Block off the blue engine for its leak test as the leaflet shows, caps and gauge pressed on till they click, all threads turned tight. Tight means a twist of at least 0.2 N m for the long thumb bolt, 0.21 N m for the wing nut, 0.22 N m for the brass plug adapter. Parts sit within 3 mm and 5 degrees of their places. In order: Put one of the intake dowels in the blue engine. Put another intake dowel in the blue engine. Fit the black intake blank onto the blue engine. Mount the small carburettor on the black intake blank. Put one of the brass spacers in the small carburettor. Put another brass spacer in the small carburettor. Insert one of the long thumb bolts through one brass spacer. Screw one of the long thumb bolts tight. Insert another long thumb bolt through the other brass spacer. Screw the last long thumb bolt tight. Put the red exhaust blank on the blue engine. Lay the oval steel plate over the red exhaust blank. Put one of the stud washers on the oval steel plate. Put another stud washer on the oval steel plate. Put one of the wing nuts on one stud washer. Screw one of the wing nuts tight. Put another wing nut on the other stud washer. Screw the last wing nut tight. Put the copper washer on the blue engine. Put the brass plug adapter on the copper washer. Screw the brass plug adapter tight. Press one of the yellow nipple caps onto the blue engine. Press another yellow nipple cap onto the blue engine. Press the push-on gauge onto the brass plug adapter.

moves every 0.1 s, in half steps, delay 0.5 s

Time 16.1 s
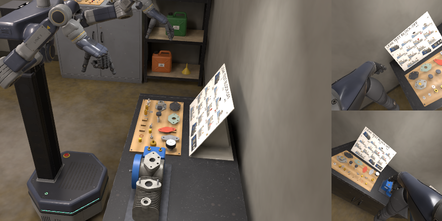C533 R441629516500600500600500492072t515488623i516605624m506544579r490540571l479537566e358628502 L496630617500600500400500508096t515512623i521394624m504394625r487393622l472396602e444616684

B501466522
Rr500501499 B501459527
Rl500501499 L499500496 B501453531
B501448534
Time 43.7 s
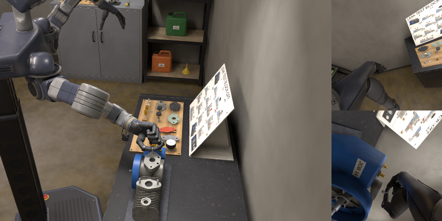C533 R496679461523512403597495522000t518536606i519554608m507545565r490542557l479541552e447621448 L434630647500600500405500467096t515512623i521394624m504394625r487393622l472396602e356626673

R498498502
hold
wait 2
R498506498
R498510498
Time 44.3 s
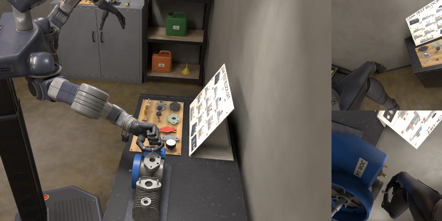C533 R496679461523512403597495522000t518536606i519554608m507545565r490542557l479541552e447621448 L434630647500600500405500467096t515512623i521394624m504394625r487393622l472396602e356626673

R498510500
R498506500
hold
hold
hold
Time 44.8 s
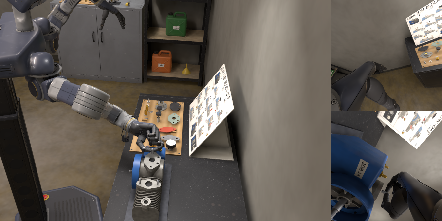C533 R496680461522512403597496522000t518536606i519554608m507545565r490542557l479541552e447622448 L434630647500600500405500467096t515512623i521394624m504394625r487393622l472396602e356626673

hold
R498502498
hold
R498502498
R498502498
R498502500
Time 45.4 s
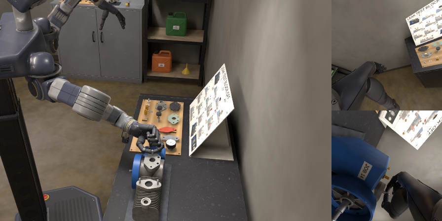C533 R496682461523512403597495522000t518536606i519554608m507545565r490542557l479541552e448623448 L434630647500600500405500467096t515512623i521394624m504394625r487393622l472396602e356626673

Rt501503500
hold
hold
hold
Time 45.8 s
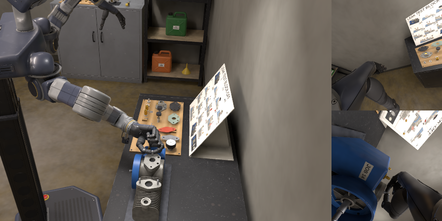C533 R496682461523512403597495522000t518536606i519554608m507545565r490542557l479541552e448624448 L434630647500600500405500467096t515512623i521394624m504394625r487393622l472396602e356626673

Rt500501500i500498499
Rt500500499i500500499
Rt500498500i500502500
Rt500497500i500503500
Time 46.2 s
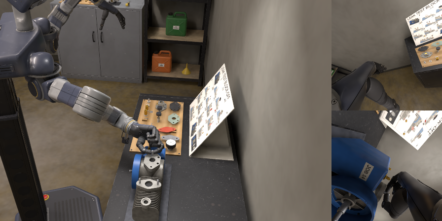C533 R496682461523512403597495522000t517536606i519554608m507545565r490542557l479541552e448624448 L434630647500600500405500467096t515512623i521394624m504394625r487393622l472396602e356626673

Rt500495500i500504500
Rt500495501i499508500m500499504r500499504l500499503
R498498498t500497500m500500506
Ri499504500m500500506
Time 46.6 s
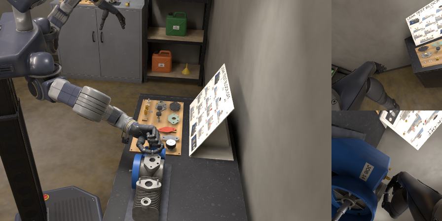C533 R496682461523512403597496522000t517536606i519555608m507545565r490542557l479541552e448624448 L434630647500600500405500467096t515512623i521394624m504394625r487393622l472396602e356626673

Rm499500505r500500502l501498503
Rr500500502l501498503
Rm500500502
Rr500500502l500500502
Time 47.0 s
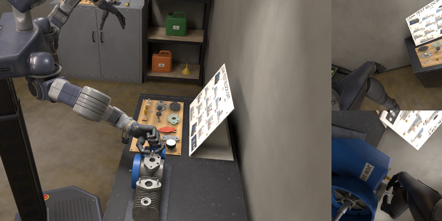C533 R496682461523512403597496522007t517531606i519561608m507544567r490541559l479540554e448624448 L434630647500600500405500467096t515512623i521394624m504394625r487393622l472396602e356626673

Rm500500501
Rr499500502
Rl500501501
Rr500500502
Rr500499501
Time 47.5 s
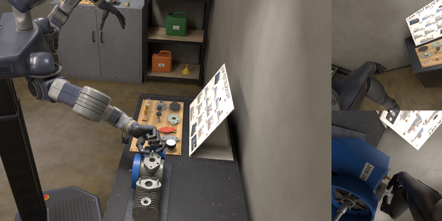C533 R496682461523512403597495522008t517530606i518564608m506544573r490541563l479538558e448624448 L434630647500600500405500467096t515512623i521394624m504394625r487393622l472396602e356626673

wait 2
R497490505500498498500
R496480509
R496472509
R497470505
R496480501
hold
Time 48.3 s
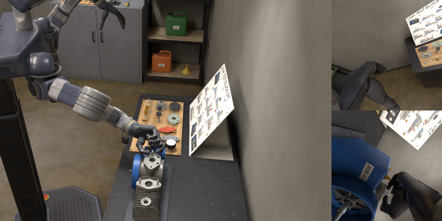C533 R496682461523512403597495522008t517530606i518564608m506544574r490540566l479539559e448624448 L434630647500600500405500467096t515512623i521394624m504394625r487393622l472396602e356626673

R498498498
hold
hold
hold
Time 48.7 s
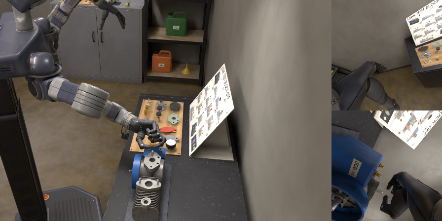C533 R496677463524512404597495523008t517530606i518564608m506544574r490540566l479539559e447621448 L434630647500600500405500467096t515512623i521394624m504394625r487393622l472396602e356626673

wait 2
R500500498
hold
R498500498
hold
R498498498509502502500
R498498498522504506500e471508469
R498496498532506505500
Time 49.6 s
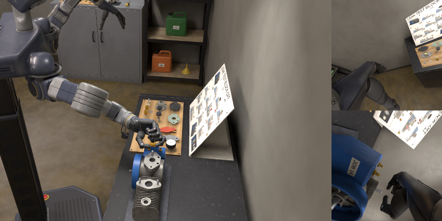C533 R496677463523512403597495523008t517530606i518564608m506544574r490540566l479539559e447620448 L434630647500600500405500467096t515512623i521394624m504394625r487393622l472396602e356626673

R499496496534506507500
R499496496534506507500
R500496498534506505500
R500496498534506505500
R499498496536506505500
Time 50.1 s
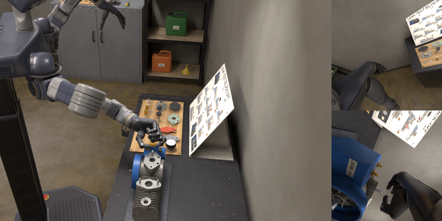C533 R496677463522519404598495521008t517530606i518564608m506544574r490540566l479539559e444621445 L434630647500600500405500467096t515512623i521394624m504394625r487393622l472396602e356626673

R499498496536506505500
R499498496534506505500
R499498494534506505500
R499498494535506503500
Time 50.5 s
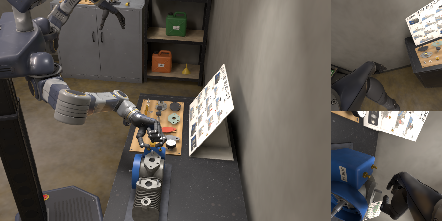C533 R496677462515544412599495515008t517530606i518564608m506544574r490540566l479539559e435621438 L434630647500600500405500467096t515512623i521394624m504394625r487393622l472396602e356626673

R499498494535506503500e459512482
R497498495535506503500
R499498494535506503500
R499500494535506503500
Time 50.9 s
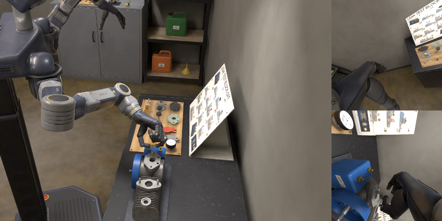C533 R496678462509566425600496509008t517530606i518564608m506544574r490540566l479539559e426623432 L434630647500600500405500467096t515512623i521394624m504394625r487393622l472396602e357626673

R499500494535506501500
R499500494535506501500e467524491
R497500495535506501500
R497500495535506501500
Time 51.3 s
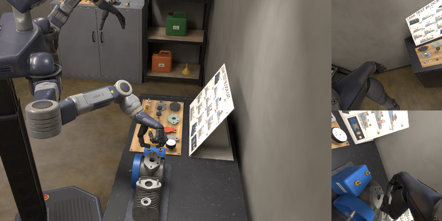C533 R495678462504583445600497503008t517530606i518564608m506544574r490540566l479539559e417626428 L434630647500600500405500467096t515512623i521394624m504394625r487393622l472396602e357626673

R499500494535506501500
R499500494535506499500
R497500495526504498500
R497500497512502499500e487508499
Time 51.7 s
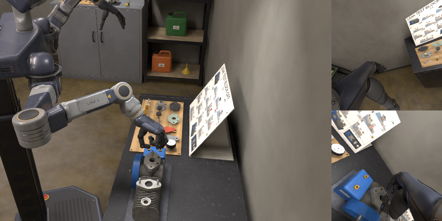C533 R495679462501595469600498498008t517530606i518564608m506544574r490540566l479539559e409632426 L434630647500600500405500467096t515512623i521394624m504394625r487393622l472396602e357626673

hold
hold
hold
hold
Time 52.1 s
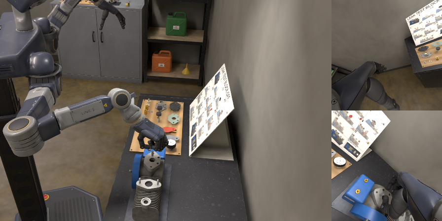C533 R495679462500600495600499493008t517530606i518564608m506544574r490540566l479539559e403639424 L434630647500600500405500467096t515512623i521394624m504394625r487393622l472396602e356626673

hold
R498514500
R498526502
R497524503
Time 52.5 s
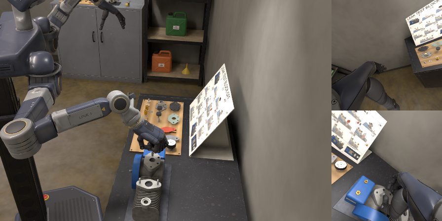C533 R495680461500600500600500492008t517530606i518564608m506544574r490540566l479539559e401640424 L434630647500600500406500467096t515512623i521394624m504394625r487393622l472396602e356626673

R498514500500498500500
hold
hold
hold
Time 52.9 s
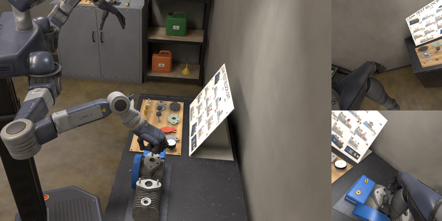C533 R495682461500600500600500492008t517530606i518564608m506544574r490540566l479539559e401641424 L434630647500600500405500467096t515512623i521394624m504394625r487393622l472396602e356626673

Rt500505500i500495500
hold
Ri500495500
Ri501495500
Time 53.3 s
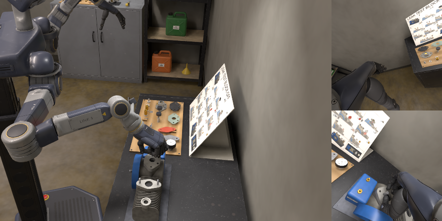C533 R495685462500600500600500493008t517530606i518564608m506544574r490540566l479539559e401643425 L434630647500600500405500467096t515512623i521394624m504394625r487393622l472396602e356625673

Ri500495500
Rt501501501i501495500
Rt500498500i500499499
Rt501501499i501498498m500500499r500500499l500500499
Rt500503498i500497498m500500497r500500497l501500497
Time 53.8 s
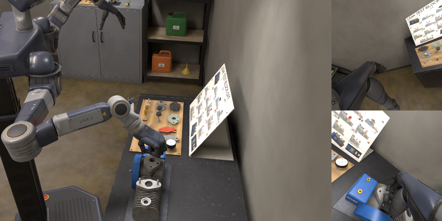C533 R495685462500600500600500493001t517535606i518559608m506544574r490540566l479539559e401643425 L434630647500600500405500467096t515512623i521394624m504394625r487393622l472396602e356626673

Rt500504498
Ri500497499m500500497r500500497l501500497
Rt500504499m500500497r500500497l500500498
Ri501496499m500500497l500500498
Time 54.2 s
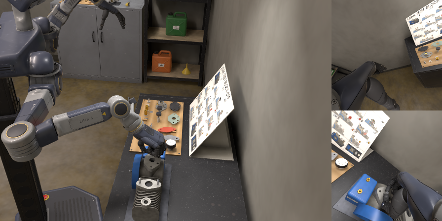C533 R495684462500600500600500493000t517534607i519555608m506544574r490540566l479539559e401643425 L434630647500600500405500467096t515512623i521394624m504394625r487393622l472396602e356626673

Rm500500497r500500497l500501498
Ri501496498m500500497r500501498l501501498
R496494499
R496488499m500501498r500501499l500501499
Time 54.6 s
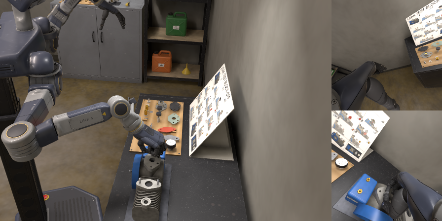C533 R495685462500600500600500493000t517536606i519555608m506544570r490540562l479539556e401643425 L434630647500600500405500467096t515512623i521394624m504394625r487393622l472396602e356626673

R498478500
R498468500
R498470500m500500499r500501499l500500499
R500482500e502484498
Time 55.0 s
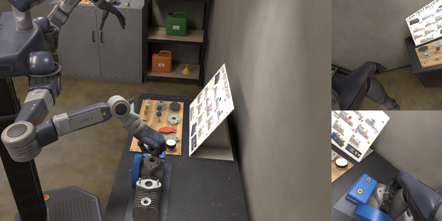C533 R495684462500600500600500493000t517536606i519554608m506544566r490540559l479540553e401643425 L434630647500600500405500467096t515512623i521394624m504394625r487393622l472396602e356626673

R502492498
R502496498
R511502496
R525512493
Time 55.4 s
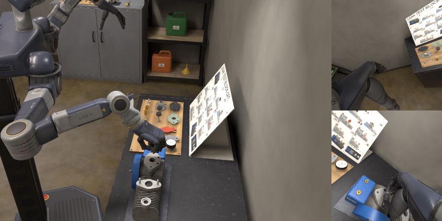C533 R495679462500600500600500493000t517536606i519554608m506545565r490541559l478541553e401641424 L434630647500600500405500467096t515512623i521394624m504394625r487393622l472396602e356626673

R527516492
R517514494
R505510497
hold
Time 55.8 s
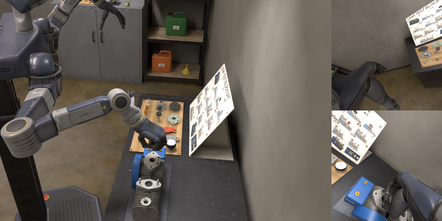C533 R496678461500600500600500493000t517536606i519554608m506545564r490542558l478541552e402639424 L434630647500600500405500467096t515512623i521394624m504394625r487393622l472396602e357626673

hold
hold
hold
R498506500501500496500
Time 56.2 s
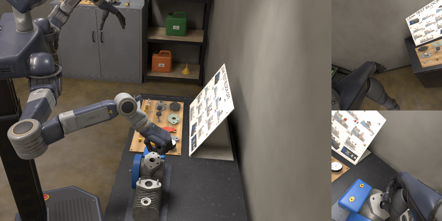C533 R501681460500600500600500493000t517536606i519554608m506545564r490542558l478541552e406641425 L434630647500600500405500467096t515512623i521394624m504394625r487393622l472396602e357626673

R498512500503500493500
R498512500502500491500
R498506500500500492500
hold
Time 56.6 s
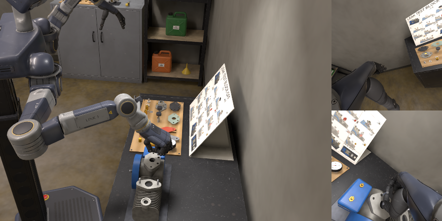C533 R501682460500600500600500493000t517536606i519554608m506545564r490542558l478541552e405641425 L434630647500600500405500467096t515512623i521394624m504394625r487393622l472396602e357626673

hold
hold
R498500500
R496502501502502500500
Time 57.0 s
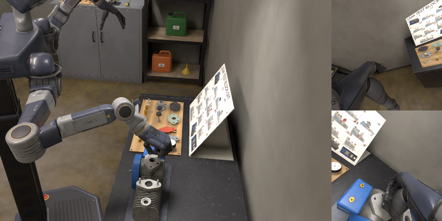C533 R501684460505600501600495493000t517536606i519554608m506545564r490542558l478541552e403645425 L434630647500600500405500467096t515512623i521394624m504394625r487393622l472396602e357626673

R496502499
R498502498
R498502500
R498504502
R498504500
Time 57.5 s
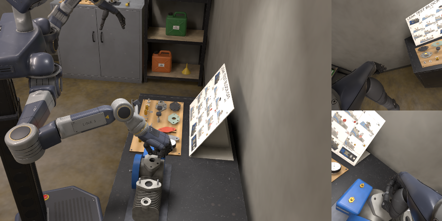C533 R502684460506600501600494493000t517536606i519554608m506545564r490542558l478541552e403645425 L434630647500600500405500467096t515512623i521394624m504394625r487393622l472396602e357626673

R498504500
R498504500
R498504500
hold
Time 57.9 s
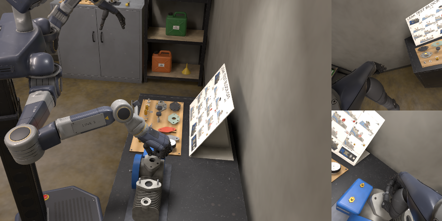C533 R501685460506600502600494492000t517536606i519554608m506545564r490542558l478541552e402646425 L434630647500600500405500467096t515512623i521394624m504394625r487393622l472396602e357626673

R498502500t501504498r500501499
R498504500
R498504500
R498504498
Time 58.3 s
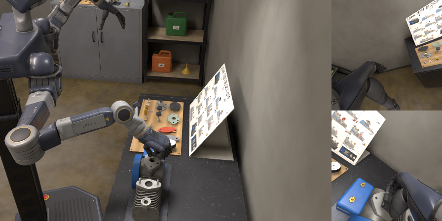C533 R501686460506600502600494492000t517536606i519554608m506545564r490542558l478541552e402647425 L434630647500600500405500467096t515512623i521394624m504394625r487393622l472396602e357626673

R498504500
R498504500500500502500
hold
R500504500
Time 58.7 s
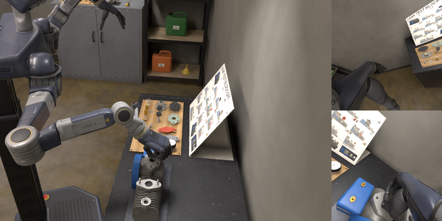C533 R501687460506600502600494492000t517536606i519554608m506545564r490542557l478541552e402648425 L434630647500600500405500467096t515512623i521394624m504394625r487393622l472396602e357626673

hold
hold
hold
hold
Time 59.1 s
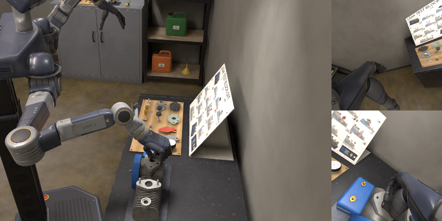C533 R501688460506600502600494492000t518536606i519554608m506545564r490542557l478541552e402648425 L433630647500600500405500467096t515512623i521394624m504394625r487393622l472396602e357626673

hold
R498500500t501502500i500498500
Rt500501500i500499500
Rt500498500i500501500
R498498498t500497501i500503500
Rt500496501i500505500
R498496498t500495500i499507500m500499503r500499502l500500502
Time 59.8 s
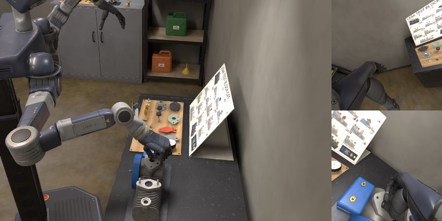C533 R501688460506600502600495492000t518536606i519554608m506545564r490542557l478541552e403648425 L434630647500600500405500467096t515512623i521394624m504394625r487393622l472396602e357626673

R498494500t500495500m500499506l500500503
R498492500t500497500m500499507r500498506l500499503
Rt500501500m500500506l501498503
Rt500503500m500500504r500500504l501498503
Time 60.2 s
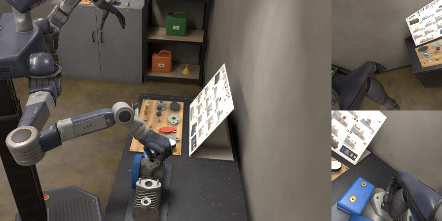C533 R502687460505600502600495492002t517533606i519556608m506545564r490542557l478541552e403648425 L434630647500600500405500467096t515512623i521394624m504394625r487393622l472396602e357626673

Rr500500502l501499503
Rr500500502
Rt500499500i500501500r500500502l500500502
R498496500m500500501
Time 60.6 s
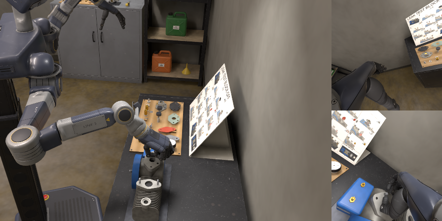C533 R502686460505600502600495492009t517529606i518562608m506543571r490540561l478540555e403647425 L434630647500600500405500467096t515512623i521394624m504394625r487393622l472396602e357626673

R498492500
R497490505
R497488513
R493486542
R489486574e536486505
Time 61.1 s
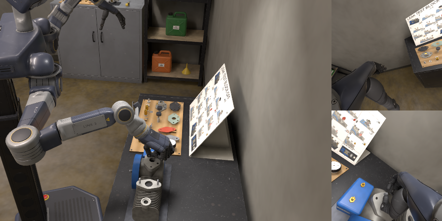C533 R502686460505600502600495492007t517531606i518563608m506543574r490540565l479539559e403647425 L434630647500600500405500467096t515512623i521394624m504394625r487393622l472396602e357626673

R488492595498500500500e553484509
R487500603498500502500e567486514
R486506605e574492521
R486508605e580494528
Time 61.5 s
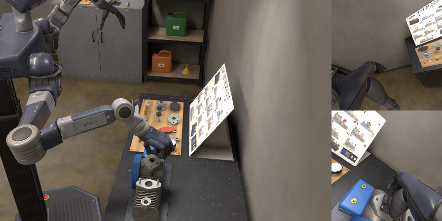C533 R501684462505600502600495492008t517530606i518564608m506543574r490541566l479539559e403646425 L434630647500600500405500467096t515512623i521394624m504394625r487393622l472396602e357626673

R485510603e583494535
R485512603500498502500
R487512603
R487514603e590498565
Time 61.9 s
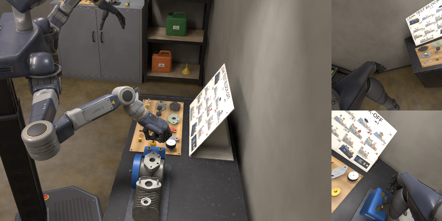C533 R499684483504600502600496492008t517530606i518564608m506543574r490541566l479539559e414644427 L434630647500600500406500467096t515512623i521394624m504394625r487393622l472396602e357626673

R485514603
R485514603498500500500
R485516603e577510592
R487518603500500502500e568506596
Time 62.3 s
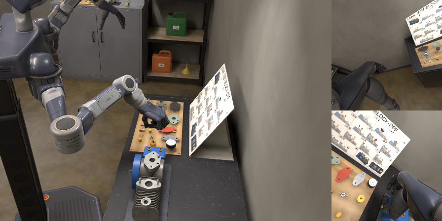C533 R497686506503600502600497493008t517530606i518564608m506543574r490541566l479539559e431643434 L434630647500600500405500467096t515512623i521394624m504394625r487393622l472396602e357626673

R487520601e558506596
R487518601e549510602
R487518601500500500500e539512606
R487520599e531510604
